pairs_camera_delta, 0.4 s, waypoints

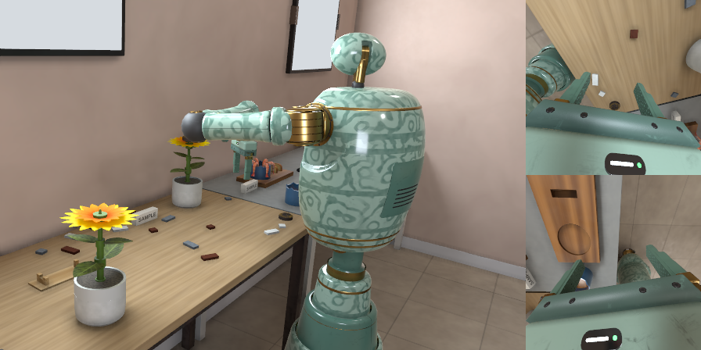R 374 -67 2242, -8 96 28, 96 15 -22, 110. L -75 -8 1774, -9 96 27, -46 -28 84, 78. Base. Camera 1508, 9 -96 -28

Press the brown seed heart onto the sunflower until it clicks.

R: position x=+0 y=+0 z=+0 rotation rx=+0.0 ry=+0.0 rz=+0.0 | L: position x=+95 y=+37 z=+112 rotation rx=-1.1 ry=+19.9 rz=+5.9 | base forward=+0 left=+0 turn_left=+0.0
